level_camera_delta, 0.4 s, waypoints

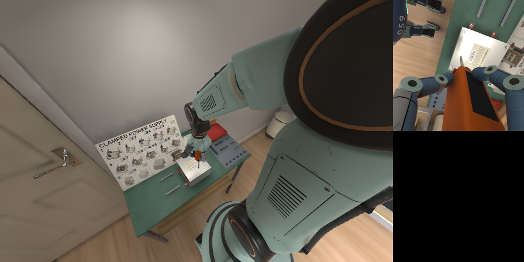R 13 509 325, 2 100 0, -40 1 92, 33, tips 0 -15 144, 26 15 145, -25 14 145. Base. Camera 769, 0 73 68, 100 0 0

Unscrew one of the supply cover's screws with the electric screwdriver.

R462504473499478501485t500519489i460483474m541483473 B500500500
